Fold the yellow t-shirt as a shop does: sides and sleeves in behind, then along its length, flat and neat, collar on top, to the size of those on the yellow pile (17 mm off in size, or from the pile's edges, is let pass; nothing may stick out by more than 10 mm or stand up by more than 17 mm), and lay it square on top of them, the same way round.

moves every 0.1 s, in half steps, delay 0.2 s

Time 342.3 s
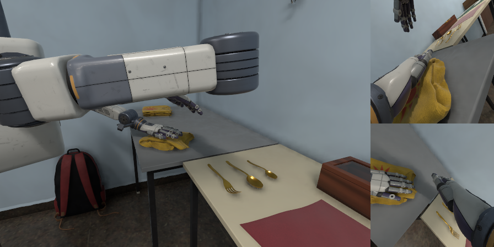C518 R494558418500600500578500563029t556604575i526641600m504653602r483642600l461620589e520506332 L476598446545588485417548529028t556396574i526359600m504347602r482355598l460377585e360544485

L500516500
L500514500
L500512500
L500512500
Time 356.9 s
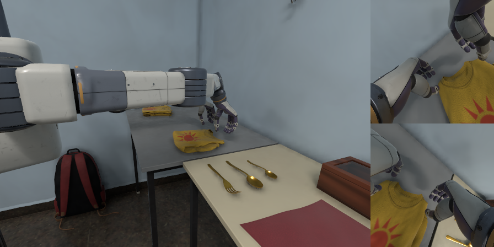C518 R544578450480598493592521532031t515524624i521570625m504570625r488570622l473572609e502520367 L531577481510599504406511468031t515476625i521430625m504430625r487429622l473427610e422546463

R486500525501496498500 L480500523500494500500 B500500489
R490500517 L486500515 B500500492
R494500508500498500500
L498500503
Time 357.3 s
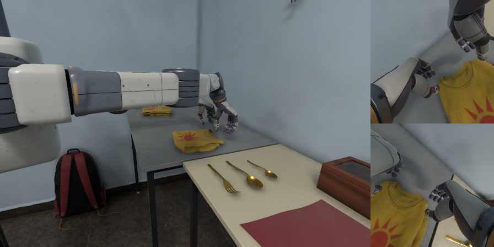C518 R544578450480598494593521532031t515524624i521570625m504570625r488570622l473572609e499520368 L531577481510599504406511467031t515476625i521430625m504430625r487429622l473427610e422548465

hold
L500500500
hold
hold
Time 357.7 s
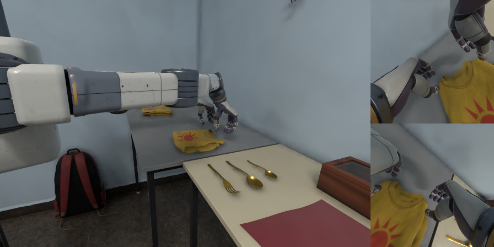C518 R544578450480598493592521532031t515524624i521570625m504570625r488570622l473572609e498520368 L531578481510599504406511468031t515476625i521430625m504430625r487429622l473427610e422548465

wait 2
R502502501502498501500 L502502501497500500500
R503504502503494502500 L503504502494502501500
R504508501505492504500 L503506502493502502500
R503510502506490505500 L503508502493502502500
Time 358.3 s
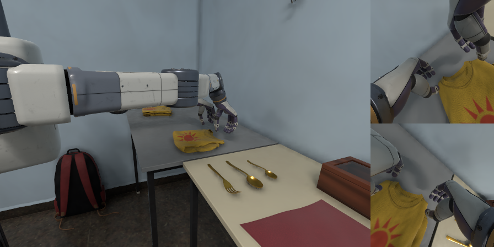C518 R544578450480598494592521533031t515524624i521570625m504570625r488570622l473572609e498520368 L531578481510599503406510468031t515476625i521430625m504430625r487429622l473427610e422548465

R503510502506490505500 L503510502490502503500
R504510501506490505500 L504512505490504503500
R503512502508488506500 L504514505490504503500
R505514504508486506500 L505514504490504503500
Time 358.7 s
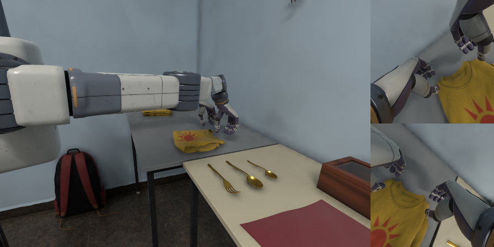C518 R545580451477597496588522541031t515524624i521570625m504570625r488570622l473572609e499523366 L531580482508600496405506469031t515476625i521430625m504430625r487429622l473427610e424546464

R506516502508488506500 L505514504489504504500
R504516501508488506500 L504516505489502504500
R502516501508488506500 L503516502489502502500
R502518501506488505500 L503518502490504503500
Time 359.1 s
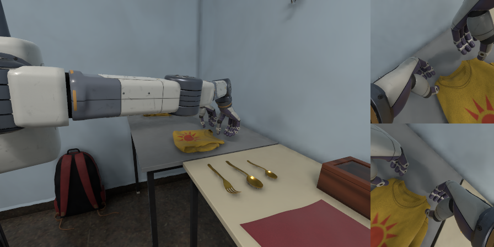C518 R545582451473596499584524549031t515524624i521570625m504570625r488570622l473572609e499525366 L532583482505599489404502471031t515476625i521430625m504430625r487429622l473427610e427544462

R502518501505492504500 L503518502490504503500
R502516501 L503518502492502501500
R502516501 L502518501496500502500
R499516502 L502516501499500502500
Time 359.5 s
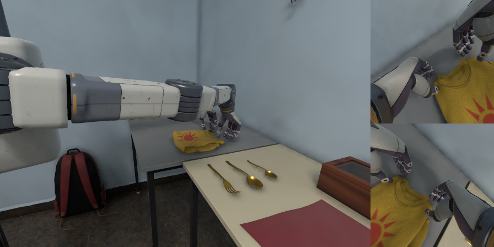C518 R546586451469595501578524557031t515524624i521570625m504570625r488570622l473572609e499528366 L533587483503598480404497474031t515476625i521430625m504430625r487429622l473427610e431540458

R500514500 L502512501
R500512500 L502512501
hold
hold
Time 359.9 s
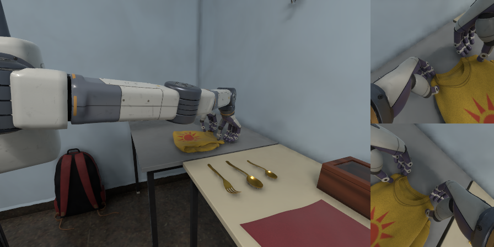C518 R546590452469595502578524557031t515524624i521570625m504570625r488570622l473572609e498530366 L533590483502598479403496474032t515477625i521430625m504430625r487429622l473427610e433539456

hold
R498502499t500505500i500496500m500496500r500495500l500495500 L497502500t500493499i500504500m500504500r500505500l500504500
R497502498 L494502498
R495502496t500505500i500496500m500495500r500495500l500495500 L492504497i500504500m500504500r500505500l500505500
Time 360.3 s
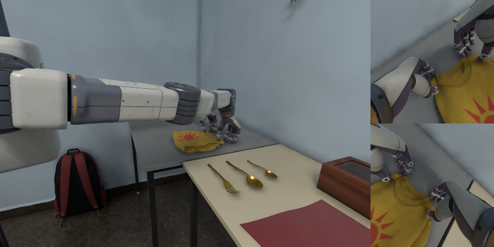C518 R545590452470595502578524557031t515524624i521570625m504570625r488570622l473572609e498530366 L533590483502598479403496474032t515477625i521430625m504430625r487430622l473427610e433540457

R495502496t500505500i500496500m500495500r500495500l500495500 L494502498t499496500i500504500m500504500r500505500l500505499
R494502495i500496500m500495500r499495500l500495500 L493502500i500504500m500504500r500505500l500506499
R494502495t500504500i500496500m500495500r500495500l500495500 L494502498t499498500i500504500m500504500r500505500l500506500
R495502496t500504500i500496500m500495500r500495500l500495500 L494502498t499497500i500504500m500504500r500505500
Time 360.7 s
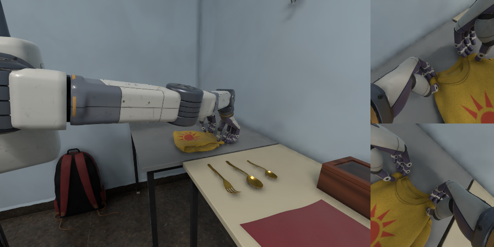C518 R544590451470595502578524557019t515530624i521565625m504563625r488564622l472565609e500530363 L532590482502598479404496474019t516470624i521435625m504435625r487436622l472434609e430543459

R495502496t500504500i500496500m500495500r500495500l500495500 L493502500t499497500i500504500m500504500r500505500l500505500
R495502496t500505500i500496500m500495500r500495500l500495500 L493502500i500505500m500505500r500505500l500506500
R495502496t499505500i500495500m500495500r500495500l500495500 L493502500t500497500i500505500m500505500r500505500l500506500
R497502498t499505500i500495500m500495500r500494500l500495500 Lt500497500i500505500m500505500r500505500l500505500
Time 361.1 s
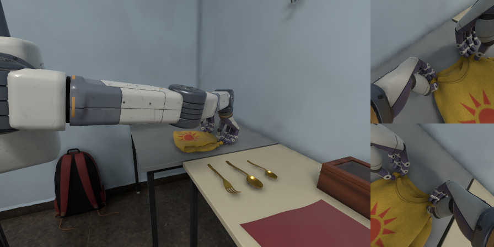C518 R543591450470595502578524557009t516535625i521560625m504558625r488557622l472559609e502531361 L530590482502598479404496474011t515466624i521440625m504439625r487443622l472440609e428545460

Rt500505500i500495500m500495500r500494500l500495500 Lt500496500i500505500m500505500r500505500l500506500
Rt500506500i500495500m500494500r500494500l501495500 Li500506500m500506500r500505500l500506500
Rt500507500i500495500m500494500r500495500l501495500 Lt499495500i500506499m500506499r500505500
Rt500507499i500494499m500494499 Lt499495500i500507499m500507499
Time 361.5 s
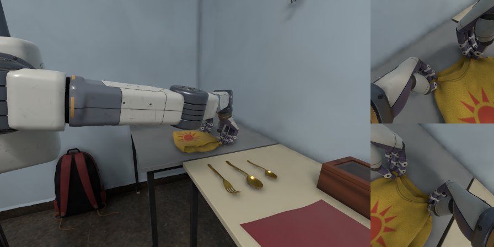C518 R543591449470595502578524557000t515539625i521555626m504553626r488551622l472554609e502531360 L529590482502598479404496474005t516464624i521444626m504444626r487448622l472446609e427546461

Rm500497498 Lt499494500i500506498m500507499l501501500
Rt501516495i499492497m501492496 Lt499493500
Rt502528490i498487495m501489495 Lt500492499
Rt504535484i498483492m502487494 Lt500492499i500501500m500502499
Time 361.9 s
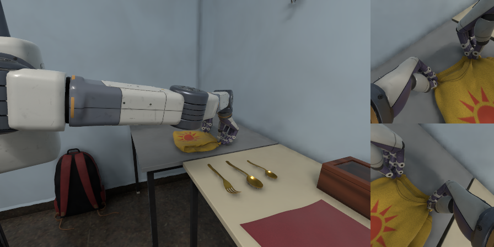C518 R543591449470595502578524557000t515541626i522550625m503551627r488547622l473549609e502531360 L530590482502598479404496474000t515462625i521451625m504450626r487453622l472451609e427546461

Ri498483492m502487493 Lt501485494i499505498m501506497
Rt504534484 Lt502474488i498511495m501509495
Lt504464484i497518492m501512494
Rt503534484
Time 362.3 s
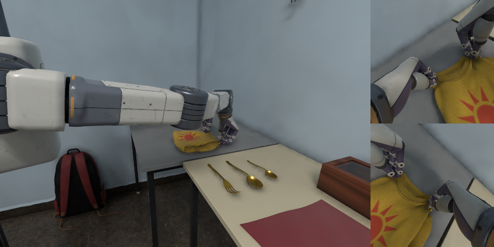C518 R543591449470595502578524557000t516543626i521550626m506552628r488547622l473549609e502531360 L529590482502598479404496474000t515459626i521451625m504449627r487453622l473451610e427546461

Lt504467485
L500504500
Lt505470485
R500490500 L500492500
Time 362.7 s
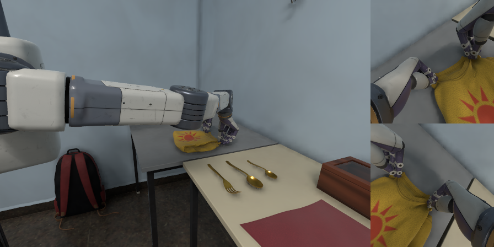C518 R543591449470595502578524557000t516543626i521550626m506552628r488547622l473549609e502531360 L530590482502598479403497474000t514454624i523451625m501450627r487453622l473451610e427546460

R498470499501498498500 L498472499500502500500
R496452499 L498456499501504498500
R494446498500498497500e512466487 L496448499501506498500
R490448497500498497500 L492448497501506498500
R488450496502496497500 L488450496500506497500
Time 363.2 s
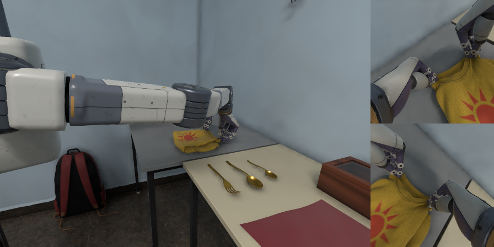C518 R542584449470595502578523558000t515543625i521550626m506552628r488547622l473549609e504526358 L529584482502598479403497476000t513452624i523451625m502452626r487453622l473451610e427544462

R490462497 L490464497500504497500
R497480498 L496482499500502500500
hold
hold
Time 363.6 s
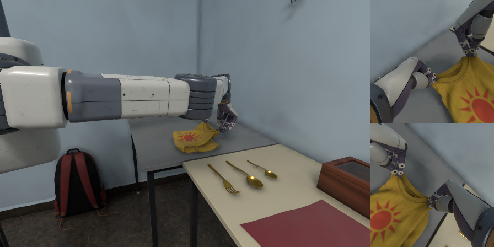C518 R540575449473596502577521560000t515543625i521550626m506552628r488547622l473549609e507523354 L527575481503598480402499479000t513452624i523451625m502452626r487453622l473451609e425543465

R500502500
hold
hold
hold
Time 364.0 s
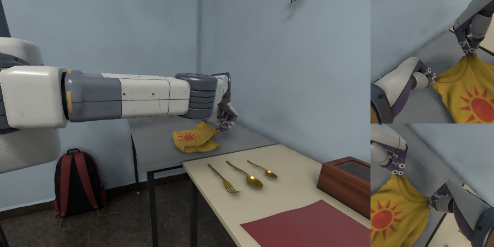C518 R540575449472596502577521560000t515543625i521550626m506552628r488547622l473549609e506523354 L527575481502598480402498480000t513452624i523451625m502452626r487453622l473451609e425543465

hold
R498496499 L498496499
R492480497501498498500 L492480497501504498500
R484460495 L484464495501506498500
R476452492501496496500 L478454493501508498500
